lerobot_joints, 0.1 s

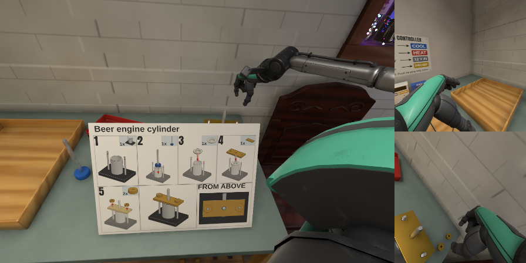R joints 69 104 -73 99 76 -40 22, 445 -596 203, 9 -9 -99, 95 -29 11, 26, tips 15 18 125, 15 75 126, 6 44 74, -10 40 66, -21 39 59. L joints -9 10 12 137 20 -50 36, 485 249 204, 61 -41 -67, -78 -48 -41, 96, tips 15 12 123, 21 -106 124, 4 -106 125, -13 -107 122, -28 -104 102. Torso joints 273. Base. Head -41 37. Camera 106 -57 555, 54 -53 -65, -65 -75 6
{"right_j1.pos": 69.3, "right_j2.pos": 103.8, "right_j3.pos": -73.5, "right_j4.pos": 99.5, "right_j5.pos": 76.2, "right_j6.pos": -39.5, "right_j7.pos": 22.0, "right_grip.pos": 27, "right_thumb_x.pos": 14.6, "right_thumb_y.pos": 18.4, "right_thumb_z.pos": 124.8, "right_index_x.pos": 14.8, "right_index_y.pos": 75.3, "right_index_z.pos": 125.7, "right_middle_x.pos": 6.3, "right_middle_y.pos": 43.7, "right_middle_z.pos": 73.8, "right_ring_x.pos": -9.9, "right_ring_y.pos": 40.2, "right_ring_z.pos": 65.9, "right_little_x.pos": -21.3, "right_little_y.pos": 38.9, "right_little_z.pos": 59.4, "left_j1.pos": -9.4, "left_j2.pos": 9.8, "left_j3.pos": 12.2, "left_j4.pos": 136.6, "left_j5.pos": 19.7, "left_j6.pos": -50.0, "left_j7.pos": 35.7, "left_grip.pos": 100, "left_thumb_x.pos": 15.0, "left_thumb_y.pos": 12.0, "left_thumb_z.pos": 123.1, "left_index_x.pos": 21.1, "left_index_y.pos": -105.6, "left_index_z.pos": 124.2, "left_middle_x.pos": 4.0, "left_middle_y.pos": -106.2, "left_middle_z.pos": 125.3, "left_ring_x.pos": -12.6, "left_ring_y.pos": -106.9, "left_ring_z.pos": 121.5, "left_little_x.pos": -28.1, "left_little_y.pos": -104.4, "left_little_z.pos": 102.2, "t1.pos": 272.8, "forward.pos": 0.0, "left.pos": 0.0, "turn_left.pos": 0.0, "pan.pos": -41.1, "tilt.pos": 36.9}

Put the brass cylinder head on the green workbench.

{"right_j1.pos": 72.4, "right_j2.pos": 104.4, "right_j3.pos": -73.7, "right_j4.pos": 109.2, "right_j5.pos": 61.0, "right_j6.pos": -48.3, "right_j7.pos": 45.2, "right_grip.pos": 27, "right_thumb_x.pos": 14.7, "right_thumb_y.pos": 18.3, "right_thumb_z.pos": 124.8, "right_index_x.pos": 14.6, "right_index_y.pos": 75.2, "right_index_z.pos": 125.7, "right_middle_x.pos": 6.3, "right_middle_y.pos": 43.4, "right_middle_z.pos": 73.6, "right_ring_x.pos": -9.9, "right_ring_y.pos": 40.3, "right_ring_z.pos": 66.0, "right_little_x.pos": -21.1, "right_little_y.pos": 38.9, "right_little_z.pos": 59.4, "left_j1.pos": -9.3, "left_j2.pos": 9.8, "left_j3.pos": 12.1, "left_j4.pos": 136.5, "left_j5.pos": 19.6, "left_j6.pos": -49.9, "left_j7.pos": 35.7, "left_grip.pos": 100, "left_thumb_x.pos": 15.0, "left_thumb_y.pos": 11.9, "left_thumb_z.pos": 123.1, "left_index_x.pos": 21.1, "left_index_y.pos": -105.6, "left_index_z.pos": 124.2, "left_middle_x.pos": 4.0, "left_middle_y.pos": -106.2, "left_middle_z.pos": 125.3, "left_ring_x.pos": -12.6, "left_ring_y.pos": -106.9, "left_ring_z.pos": 121.5, "left_little_x.pos": -28.1, "left_little_y.pos": -104.4, "left_little_z.pos": 102.2, "t1.pos": 273.1, "forward.pos": -0.1, "left.pos": 0.1, "turn_left.pos": 0.0, "pan.pos": -41.1, "tilt.pos": 36.9}
